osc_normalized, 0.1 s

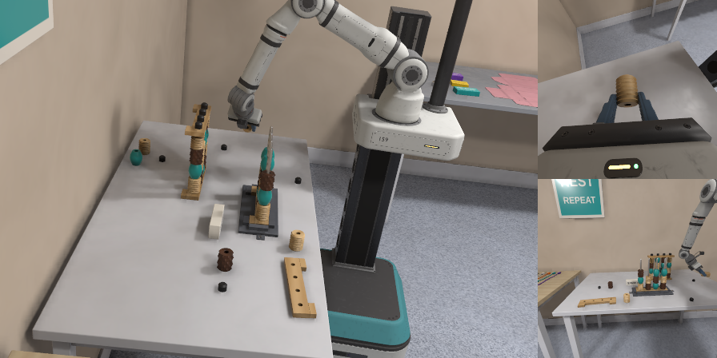R -20 -499 100, -69 8 -72, 14 99 -2, 37. Base. Camera 1951 -324 916, -89 -3 -46, -10 99 12

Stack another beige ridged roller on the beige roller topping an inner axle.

[0.075, 0.013, 0.063, -0.040, -0.082, -0.054, 1.00, 0.000, 0.000, 0.000]
